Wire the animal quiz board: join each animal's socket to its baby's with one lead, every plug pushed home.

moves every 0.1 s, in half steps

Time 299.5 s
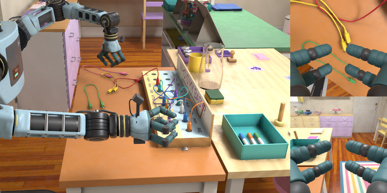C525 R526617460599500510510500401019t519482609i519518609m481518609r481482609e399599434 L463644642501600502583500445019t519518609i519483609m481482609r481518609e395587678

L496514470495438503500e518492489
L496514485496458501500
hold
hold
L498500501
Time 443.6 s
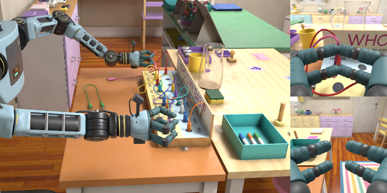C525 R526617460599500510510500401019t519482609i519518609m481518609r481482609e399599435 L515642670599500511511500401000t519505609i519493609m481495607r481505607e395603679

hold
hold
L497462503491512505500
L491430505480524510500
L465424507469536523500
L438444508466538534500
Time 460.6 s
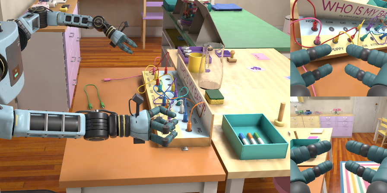C525 R526616460599500510510500401019t519482609i519518609m481518609r481482609e399600434 L487631665577554465483465408019t519518609i519482609m481482609r481518609e368599686

L405496507505506575500
L410496512514500575500
L415496514518494574500
L422498517523488572500
L432500516529482569500
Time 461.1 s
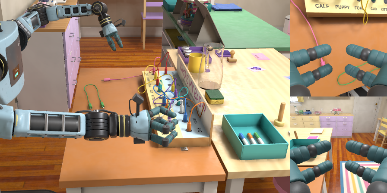C525 R526617460599500510510500401019t519482609i519518609m481518609r481482609e399600434 L470632667545584469498467406019t519518609i519482609m481482609r481518609e370596686

L446512514534478565500
L462528512537476561500
L477562508535476553500e568460482
L488588503530480542500e564478483
L494576502519486526500
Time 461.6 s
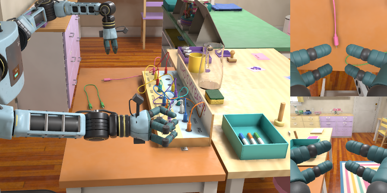C525 R526617460599500510510500401019t519482609i519518609m481518609r481482609e399599434 L460640670505600496523495403019t519518609i519482609m481482609r481518609e381588683

hold
hold
hold
hold
hold
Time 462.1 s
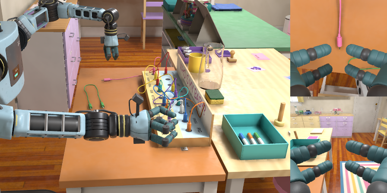C525 R526616460599500510510500401019t519482609i519518609m481518609r481482609e399599434 L460646670500600500526500403019t519518609i519482609m481482609r481518609e384589682

L506532500499502498500
L513566501501502496500
L517592502501504496500
L518600504501504496500
L515602502501504496500
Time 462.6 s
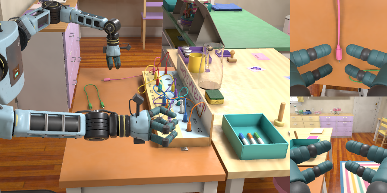C525 R526617460599500510510500401019t519482609i519518609m481518609r481482609e399599434 L463660670501600501524500403019t519518609i519482609m481482609r481518609e387591682

L511598501500504494500
L504582501
L502560499501502496500
L498540501
L498526501
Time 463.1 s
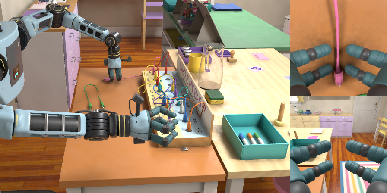C525 R526617460599500510510500401019t519482609i519518609m481518609r481482609e399599434 L464674670503600501523500403019t519518609i519482609m481482609r481518609e390595681

L498514501
Lr500500501
Lt500495500i500505500m500504501r500497501
hold
Lr500497502
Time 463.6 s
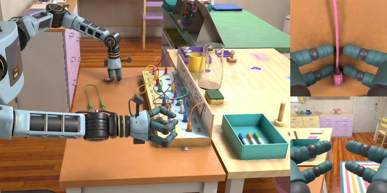C525 R526617460599500510510500401019t519482609i519518609m481518609r481482609e399599435 L464675670504600501523500403011t519513608i519486608m481486607r481515607e391595681

Lt500496501i500504501m500503502r500497502
Lt500496501i500504501m500503502r500497502
Lt500496501i500504501m500503502r500497502
Lt500496501i500504501m500503502r500497502
Lt500495501i500505501m500503502r500497502
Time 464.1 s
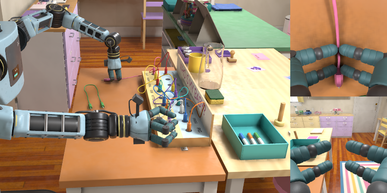C525 R526617460599500510510500401019t519482609i519518609m481518609r481482609e399599435 L464675670504600501523500403000t519508609i519491609m481490608r481510608e391595681

Lt500495500i500505500m500498501r500497501
Lt500495500i500505500m500498501r500502501
Lt500499499i500501499m500500501r500500501
Lt500497497i500505496m500505498r500497498
L497512503t500495495i500509493m500509495r500493495
Lt500493495i500511492m500510494r500491494
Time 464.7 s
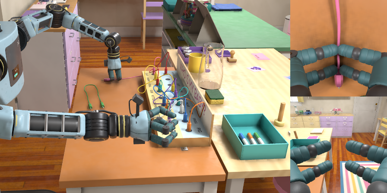C525 R526617460599500510510500401019t519482609i519518609m481518609r481482609e399599435 L464675670504600501523500403000t519505608i519493608m481492607r481509607e391595681

L497508503i500510493
L497504503
L497498503r500492496
L497488503
L496472501
L498452501
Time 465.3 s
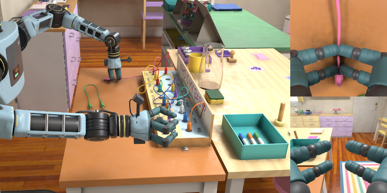C525 R526617460599500510510500401019t519482609i519518609m481518609r481482609e399600434 L464674670504600501523500403000t519505609i519493608m481492607r481509608e390595681

L498448499
L498464499
Lr500492494
hold
hold
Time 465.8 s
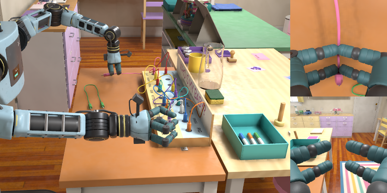C525 R526617460599500510510500401019t519482609i519518609m481518609r481482609e399599434 L464667670504600501523500403000t519505609i519493608m481492608r481508608e388594682

L498498501
L498490501t500494495i500510493
L500454500496504493500m500509494r500491494
L500416500494508485500
L504396501489514474500i500511492r500491493
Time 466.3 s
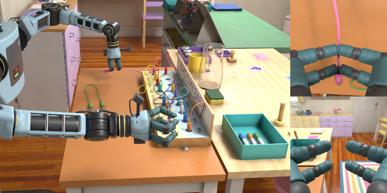C525 R526617460599500510510500401019t519482609i519518609m481518609r481482609e399599434 L464659670509600499520497402000t519505609i519493608m481492608r481508608e386593683

L507400502487518466500t500493495
L514414505485520460500m500509493
L520424505484520457500
L531432506486520456500
L537436507488520454500
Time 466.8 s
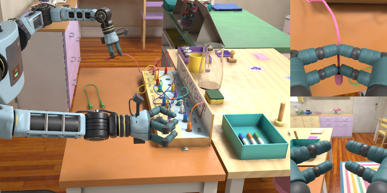C525 R526616460599500510510500401019t519482609i519518609m481518609r481482609e399599434 L469642671535593486504484401000t519505609i519493608m481492608r481508608e374595685

L545442507490520453500
L551446505492518453500
L559452503493516450500
L563456502495514450500
L566462501495514450500
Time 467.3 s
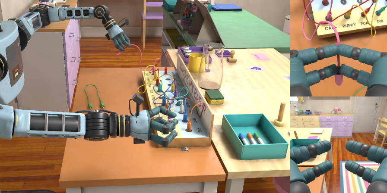C525 R526617460599500510510500401019t519482609i519518609m481518609r481482609e399599434 L481631671561575475485480403000t519505609i519493608m481492608r481508608e371597686

L570466498497512449500
L575476493497510449500
L582482489496508447500
L589490483498504447500
L597496476498500447500e557498489
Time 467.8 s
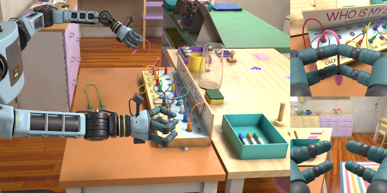C525 R526617460599500510510500401019t519482609i519518609m481518609r481482609e399599434 L496626670580552469473485405000t519505609i519493608m481492608r481508608e376597685

L607500467499494449500
L617502458499488451500
L623506451501480456500
L626508444500474463500
L615510441501466473500
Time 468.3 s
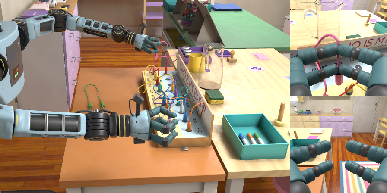C525 R526617460599500510510500401019t519482609i519518609m481518609r481482609e399599434 L523626661595521478479493402000t519505609i519493608m481492608r481508608e393600680

L599510443503460481500e611464433
L569518457508454492500e597436429
L541534477513454501500e583444430
L516570492510462508500e562476444
L504596499508474508500e545516459
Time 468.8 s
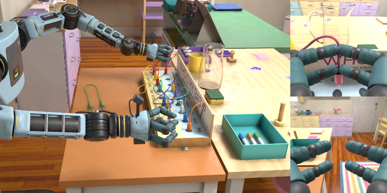C525 R526617460599500510510500401019t519482609i519518609m481518609r481482609e399600434 L535633654598518506507499400000t519505609i519493608m481492608r481508608e411593668

L498584501
hold
hold
L496504499
hold
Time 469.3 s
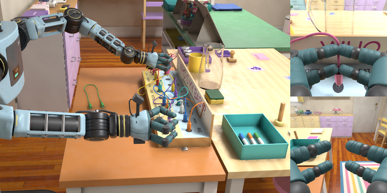C525 R526617460599500510510500401019t519482609i519518609m481518609r481482609e399599434 L535642655597520510511500401000t519505609i519493608m481492608r481508608e415596665

L498500501
hold
hold
L501504502
L503512503
L503516503
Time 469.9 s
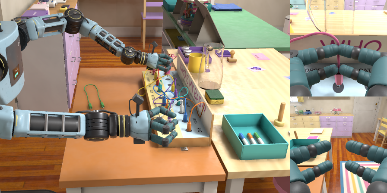C525 R526617460599500510510500401019t519482609i519518609m481518609r481482609e399599434 L536643655597520510511500401000t519505609i519493608m481492608r481508608e415597665

L503514503
L503512503
L502510501
L502510501
L500512500
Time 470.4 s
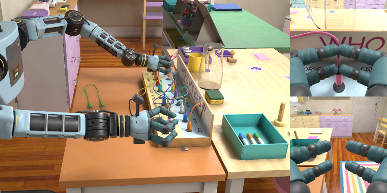C525 R526617460599500510510500401019t519482609i519518609m481518609r481482609e399599434 L536646655597520510511500401000t519505609i519493608m481492608r481508608e416599664

L496512501
L491512498
L485512498
L482514496
L487518497
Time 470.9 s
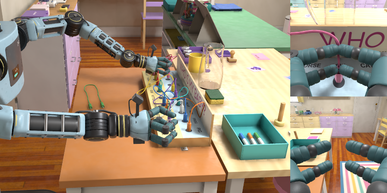C525 R526616460599500510510500401019t519482609i519518609m481518609r481482609e399599434 L534648655597520510510500401000t519505609i519493608m481492608r481508608e415600664

L491524498
L496524501
L498526501
L499530502
L501532502
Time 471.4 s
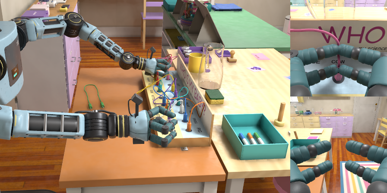C525 R526616460599500510510500401019t519482609i519518609m481518609r481482609e399599435 L534650655597520510511500401000t519505609i519493608m481493607r481507607e416601664

L501524502t500494496i500509494m500507495r500493495
Lt500496497i500506496m500504498r500496498
Lt500498499i500504498m500502500r500499500
hold
Lm500502499
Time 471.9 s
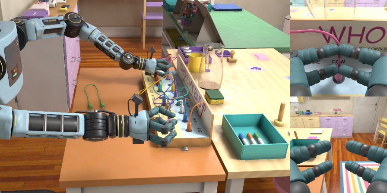C525 R525616460599500510510500401019t519482609i519518609m481518609r481482609e399599435 L534650655597520510511500401000t519505609i519493609m481492608r481508607e416602664

Lt500497498r500498499
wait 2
L500512500
L498500501
L498498501t500501499i500501498m500499500r500501500
Lt500507499i500494499m500494501r500506501
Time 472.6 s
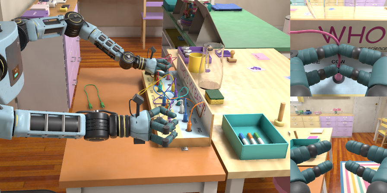C525 R526617460599500510510500401019t519482609i519518609m481518609r481482609e399599435 L534650655597521510510500401000t519507609i519493609m481491608r481509607e415601665

L498498501t500511500i500490500m500491502r500509502
Lt500511500i500490500m500491501r500509501
Lt500507500m500494501r500506501
Li500497500
Lm500499500
hold
Lt500499500
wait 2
L492496500
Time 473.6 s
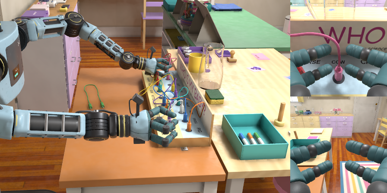C525 R526617460599500510510500401019t519482609i519518609m481518609r481482609e399599434 L534649655597520510510500401019t519517609i519482609m481482609r481518609e415601665

L483492498
L474476495
L470458489
L467434484
L467414478
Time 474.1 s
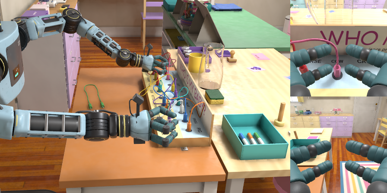C525 R526617460599500510510500401019t519482609i519518609m481518609r481482609e399599434 L529644653597520510511500401019t519517609i519482609m481482609r481518609e411596668

L463400477
L461398477498498501500
L467424484489488505500
L476456486476476511500
L476482480463464516500
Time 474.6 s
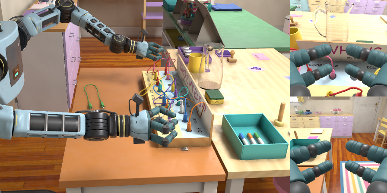C525 R526616460599500510510500401019t519482609i519518609m481518609r481482609e399599434 L523628649597522513514497401019t519517609i519482609m481482609r481518609e405585671

L465494468456458520500
L442496453452454523500
L421496438453452525500
L406496428452452529500e510460475
L396496420452452529500e511462472
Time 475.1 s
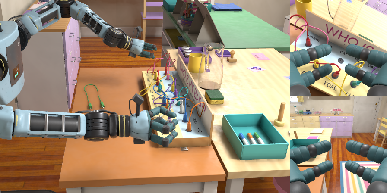C525 R526617460599500510510500401019t519482609i519518609m481518609r481482609e399599434 L511627640584545532547471417019t519517609i519482609m481482609r481518609e407578667

L392496419452452531500e510464475
L389496418452452531500e512472474
L390496420452452531500e512476476
L390496422453452533500e512480476
L391496424453452533500e511482478
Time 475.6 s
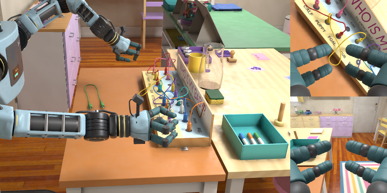C525 R526617460599500510510500401019t519482609i519518609m481518609r481482609e399599434 L488627624560572536577461450019t519517609i519482609m481482609r481518609e409572663

L389496424453452535500e508486483
L389496426453452535500e507490486
L392498429454452537500e506496490
L403502437454452537500e505502497
L415510444454450537500
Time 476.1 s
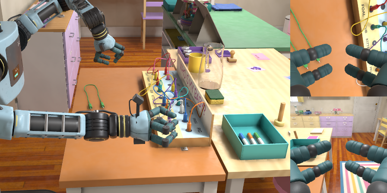C525 R526617460599500510510500401019t519482609i519518609m481518609r481482609e399600434 L468627610533591526594470486019t519517609i519482609m481482609r481518609e409570660

L433526458456450537500
L451548470458452536500
L471586483465460530500
L484612494473470522500e512554515
L492594500485482512500e511542510
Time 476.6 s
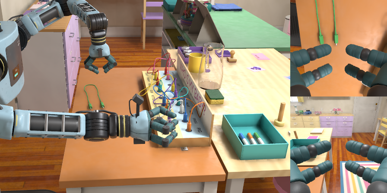C525 R526617460599500510510500401019t519482609i519518609m481518609r481482609e399599434 L456639602503600504597497524019t519517609i519482609m481482609r481518609e411577663

L496554501
hold
L498504501498498501500
hold
hold
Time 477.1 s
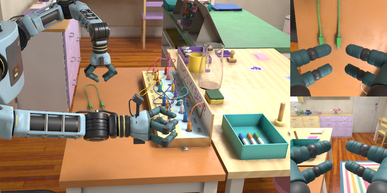C525 R526617460599500510510500401019t519482609i519518609m481518609r481482609e399599434 L455646602500600500596500528019t519517609i519482609m481482609r481518609e412580664

L496532509
L494564516
L491592519
L491600519e506538507
L492602517e509536502
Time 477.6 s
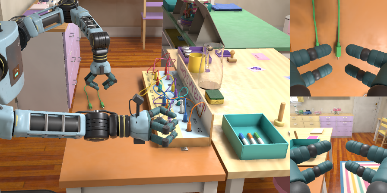C525 R526617460599500510510500401019t519482609i519518609m481518609r481482609e399599434 L454658604499600500596501528019t519517609i519482609m481482609r481518609e412585665

L493598514e510534499
L496582509
L497562505
L497540503
L496526501
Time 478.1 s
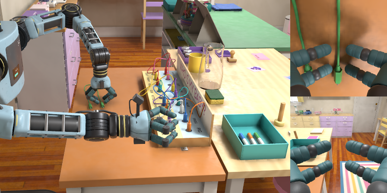C525 R526617460599500510510500401019t519482609i519518609m481518609r481482609e399599434 L454674606499600500596501528019t519517609i519482609m481482609r481518609e414591665

hold
Lt500496501i500504501m500504501r500496501
Lm500504501r500496501
Lt500496501i500504501r500496501
Lt500496501i500504501m500504501r500496501
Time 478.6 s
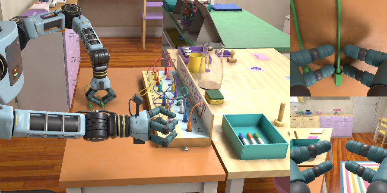C525 R526617460599500510510500401019t519482609i519518609m481518609r481482609e399599435 L454675606500600500596500528010t519513608i519486608m481486608r481514608e414592665

Lt500496501i500504501m500504501r500496501
Lt500496501m500504501r500496501
Lt500496501i500504501m500504501r500496501
Lt500496501m500501501r500501501
Lt500496501i500503501m500498501
